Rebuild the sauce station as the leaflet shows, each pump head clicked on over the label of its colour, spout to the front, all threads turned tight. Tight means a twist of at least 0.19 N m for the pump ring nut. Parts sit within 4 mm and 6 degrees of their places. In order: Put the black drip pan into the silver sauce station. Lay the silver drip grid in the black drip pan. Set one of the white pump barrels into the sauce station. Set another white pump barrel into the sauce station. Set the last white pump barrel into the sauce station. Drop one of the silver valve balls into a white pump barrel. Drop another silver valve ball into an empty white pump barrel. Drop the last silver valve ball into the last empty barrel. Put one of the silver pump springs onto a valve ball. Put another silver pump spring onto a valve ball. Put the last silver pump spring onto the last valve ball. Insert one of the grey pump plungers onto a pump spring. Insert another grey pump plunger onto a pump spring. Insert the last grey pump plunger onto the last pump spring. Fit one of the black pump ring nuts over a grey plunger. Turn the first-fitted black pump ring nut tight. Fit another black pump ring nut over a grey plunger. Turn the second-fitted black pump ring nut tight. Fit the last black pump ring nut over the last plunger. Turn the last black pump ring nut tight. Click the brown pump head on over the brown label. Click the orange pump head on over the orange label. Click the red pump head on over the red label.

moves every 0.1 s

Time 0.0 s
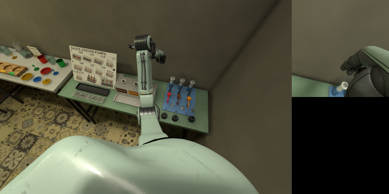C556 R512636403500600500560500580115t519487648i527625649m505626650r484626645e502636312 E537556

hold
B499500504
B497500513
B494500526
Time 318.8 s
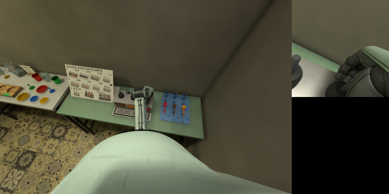C556 R500701382501600500535500594052t519521649i531592650m508591650r487549578e497662269 E492556

R501501499500469500500
R501501500500470501500
R500500501500470501500r500500501
R501500501500470501500
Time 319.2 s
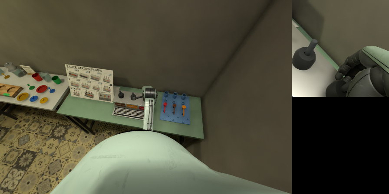C556 R501701382501600500489500599052t519521649i531592650m508591650r487548579e500662268 E492556

R501500500500469501500
R501501500500468501500
R501500500499467501500
R500500500499466501500
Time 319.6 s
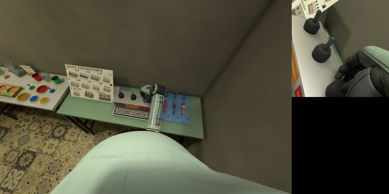C556 R501701382500600501449500586051t519521649i531592650m508591650r487548580e505660275 E492556

R500500501499465500500
R501500501499463500500
R501500500499461501500
R501500500499459501500
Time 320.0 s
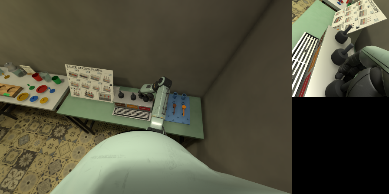C556 R501701382500600501410500545051t519521649i531592650m508591650r487548580e510653290 E492556

R500500500499458500500
R500499501499458500500
R499499500498459500500
R500499500498460499500i500498499
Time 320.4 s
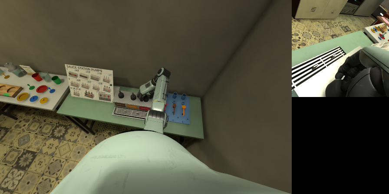C556 R501701382500600501403500475051t519521649i531592650m508591650r487548580e512641308 E492556

R500499500499465499500t500504500i500495499m500496500
R499498500499473500500t500505500i500494500m500495500
R499499499499484500500t500505500m500495500
R500499500499494499500t500504500i500496500m500496500
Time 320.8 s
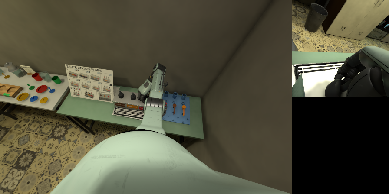C556 R501701382499600500417500444042t519525649i531586650m508586650r487548580e511630320 E492556

Rt500501500i500499500m500499500
Rt501507499i499496499m500497499r500500498
Rt501514497i499493498m500494497r500500496
R501500500500510500500t501516496i499491498m500492497
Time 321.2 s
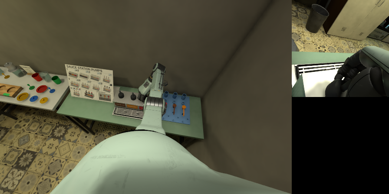C556 R501701382500600500416500445039t520527648i531586650m508586649r487548577e510629321 E492556

R501500499500526500500t501516497i499490498m499491498r500500496
R500499499500536500500r500500497
R500499499501539500500t502514497r500500497
R500500499501541500500t502514497i499492499m500493498r500501497
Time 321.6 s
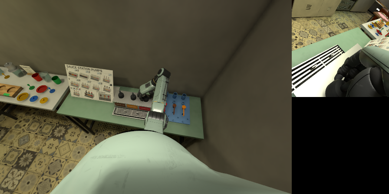C556 R501701382501600500401500488039t519527648i531585650m508585650r487548574e512642307 E492556

R500500499501542501500t502512498i499493499r500501497
R500500500501542501500t502511498m500494498r500501497
R500500499500542500500t502510498i499494498m500495498r500501497
R500500499500541500500t502509499i499495499m500496499
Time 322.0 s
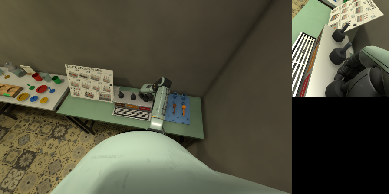C556 R501701382500600499413500550039t519527648i531585650m508585650r487550570e510654289 E492556

R499500499501538500500t502508499r500501498
R499500499501536500500t502510498i499494499m500495498r500502498
R499500500501536500500
R499500500501534499500
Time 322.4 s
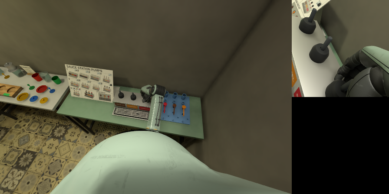C556 R501702382499600500454500589039t519527649i530585650m508585649r487552567e504660274 E492556

R499500500500532499500m500495499
R499500500500531499500t502512498i500493499m500494499
R499499500501531499500
R499499500501530500500i499493499
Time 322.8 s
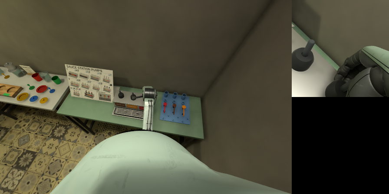C556 R501702382500600500506500600039t519527648i531585650m508585650r487552567e500662268 E492556

R499500500500530500500i499494499
R499500500500530499500t502510499i499495499
R499500500500531499500t502509499m500495499
R499500500500533499500t502508499
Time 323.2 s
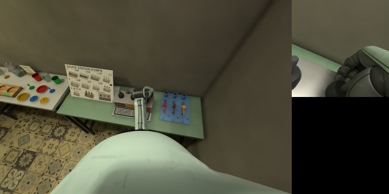C556 R501702382499600500545500589039t519527649i531585650m508585650r487552567e497662268 E492556

R499500501499533499500t502507499i499496499m500496499
R499500501499534499500t502506499
R499500501500536499500m500497499r500499501
R499500501500538500500r500499502
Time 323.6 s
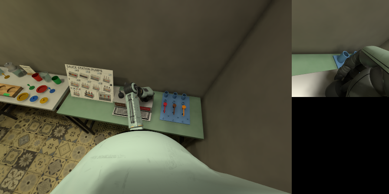C556 R501702382500600501588500548040t519526649i531585650m508585650r487552567e492659278 E492556

R499500501499539500500t503507499
R499500501499541499500t503508499m500496499
R499500501499541499500t502507499r500500499
R499500501499533500500t501503500i500499500m500499500
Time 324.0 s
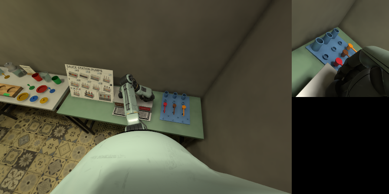C556 R501702382500600501600500496040t519526649i531585650m508585650r487551569e487651294 E492556

R499499501499523500500t500499500i500501500m500501500r500500499
R499499501499506500500
R499500501499488500500t500499500i500501500m500501500r500500501
R499500500499473500500t500498500i500501500
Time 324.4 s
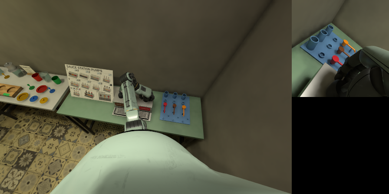C556 R500702382500600500599500485043t518525649i531587650m508587650r487551568e487648298 E492556

R500500499500463500500t500497500i500503500m500502500
R500500499500460500500t500495500i500505500m500504500r500499503
R500500499500460500500t501497500i500503500m500504499r500498506
R500500499501460500500r500498508
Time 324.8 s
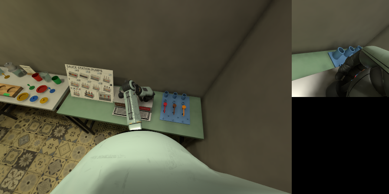C556 R500701382500600499587500550051t519521649i531591650m508592650r487549573e491657282 E492556

R500501499501462500500m500500499r500499506
R501501499501465500500m500499500r500499505
R501500500501466501500
R501500500500467501500
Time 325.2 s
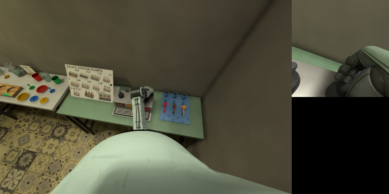C556 R501701382500600500548500588051t519521649i531591650m508591650r487548579e496662270 E492556

R500501500500469501500r500500501
R500501499501470501500
R501501499501470501500
R501500500500469500500
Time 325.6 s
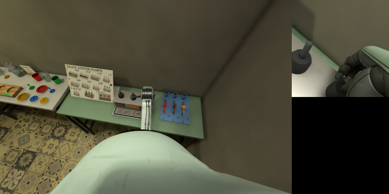C556 R501702382501600500503500600051t519521649i531591650m508591650r487548580e499662267 E492556

R501500500500469500500
R500501500500470501500
R500501500499469501500
R501500500499467501500
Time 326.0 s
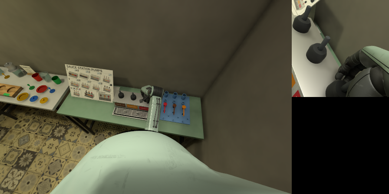C556 R501702382501600501462500593051t519521649i531591650m508591650r487548580e503661272 E492556

R501500501499466501500
R500500501499465501500
R500500500499463501500
R501500500499462500500
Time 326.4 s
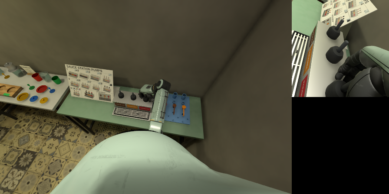C556 R501702382500600501420500560051t519521649i531591650m508591650r487548580e508656285 E492556

R501500500499460500500
R500500500499458500500
R500499501498458500500
R500499501498459500500
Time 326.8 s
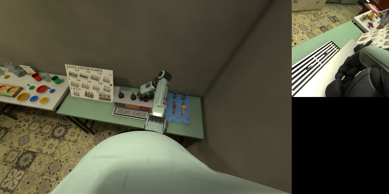C556 R501702382500600501400500493051t519521649i531591650m508591650r487548580e512645303 E492556

R500499500499460500500
R499499500499464500500t500504500i500496500m500497500
R499498500499471500500t500505500i500494500m500496500
R500498499499481500500t500505500i500494500m500495500
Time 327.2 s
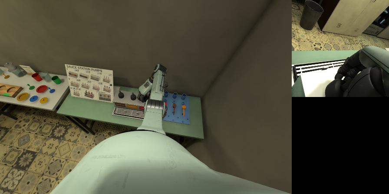C556 R501702382499600501416500446044t519524649i531587650m508588650r487548580e511631318 E492556

R500499499499492499500t500505500i500496500m500496500
Rt500503499i500497499m500499500
Rt501510498i499494499m500497499r500501497
Rt501516496i499491498m500495498r500500496
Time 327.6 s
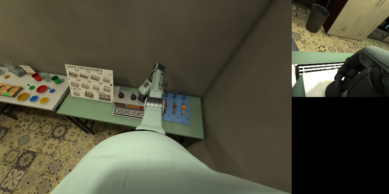C556 R501702382500600500418500443041t519526648i531586650m508586649r487549578e510629320 E492556

R501500500500508500500t502516497m500494498
R500500500500523500500t502517497i499489498m500492498r500500497
R500500499500534500500r500500497
R500500499500539500500t502516497m500493498r500500497
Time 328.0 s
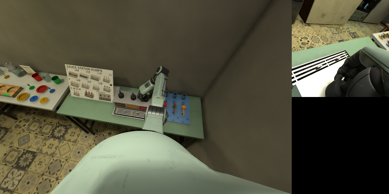C556 R501702382500600499402500478039t519527649i531585650m508585649r487549574e512637313 E492556

R500500499501541500500t502515497i499491498r500501497
R500500499501541500500t502512498i499492499m500495499r500501497
R500500499501541500500t502511498r500501497
R500500499500542500500t502510498i499493499m500496499r500501497
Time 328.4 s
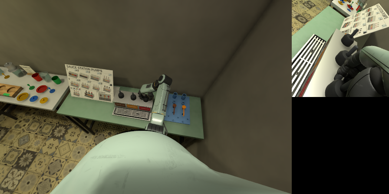C556 R501702382500600500405500532040t519527649i531585651m508585650r487550571e511651294 E492556

R500500499501541500500i499494498r500501497
R499500499501538500500t503508499m500496499r500501498
R499500499501536500500i499494499m500497499r500501499
R499500499501535500500t503510498i499493499m499496499
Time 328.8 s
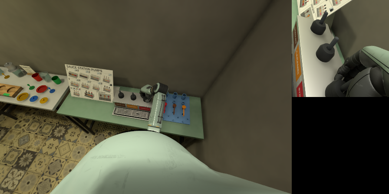C556 R501702382500600500439500580040t519526649i531585650m508586650r487551568e506659278 E492556

R499500499501534500500t503512498m499495499
R499500500500532499500
R499500500500531499500t503511498
R499500500501531499500
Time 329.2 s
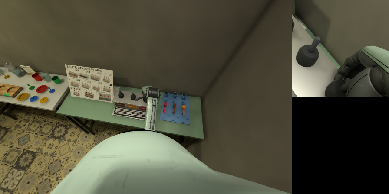C556 R501702382500600500485500599040t519527649i531586650m508585650r487551568e501662269 E492556

R499500500501530499500m500496499
R498500500500530500500t502510499
R498500500500530500500
R499500500500531499500
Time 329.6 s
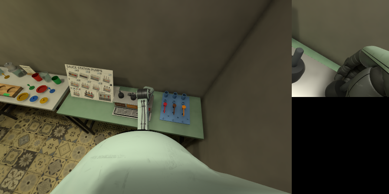C556 R501702382499600500536500593040t519527649i531586650m508585650r487551568e498662267 E492556

R498500500500532499500
R498500501500533499500t502508498i499494499m500497499
R499500501499534499500t502507498i499495499m500498499
R499500501499535500500
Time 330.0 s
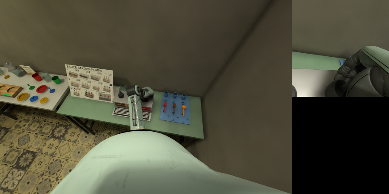C556 R501702382499600500577500563040t519526648i531586650m508585650r487551568e494660274 E492556

R499500501500537500500t502508499i499494499
R499500501499539499500t502513498i499492499m500495499
R499500501499541499500t502515497i499491498m500494498
R499500502499541500500i499492498
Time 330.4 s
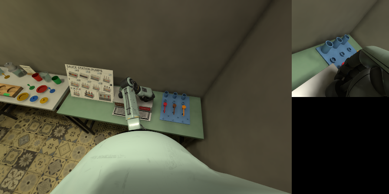C556 R501702382500600501600500508039t519527648i531585650m508585649r487551568e489654289 E492556

R499500502499535500500t501506499i500496499m500498499
R499499501499527500500t501499500i500501500m500500501
R499499501499512500500m500501500
R499499501499493500500t501499500i500501500
